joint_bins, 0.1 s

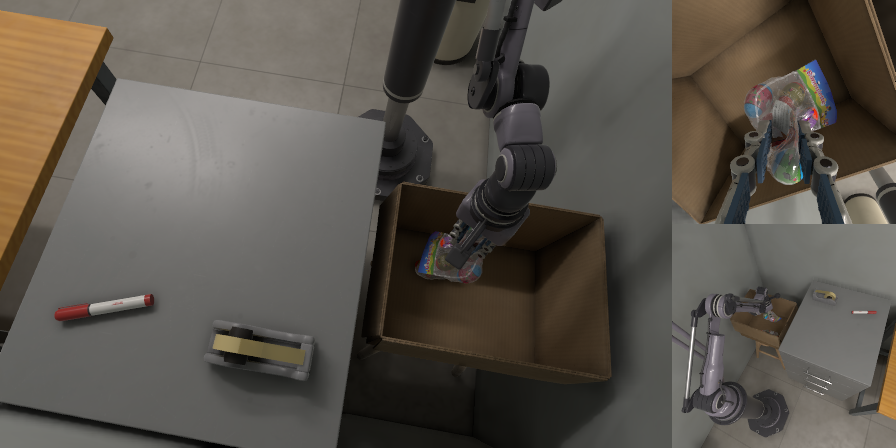R joints -55 59 145 4 85 -138, 301 462 730, -1 10 -99, 23 -97 -10, 25. Camera 598 475 1357, -21 -25 -95, -82 58 3

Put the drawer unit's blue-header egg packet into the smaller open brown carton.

128 139 138 128 128 128 59
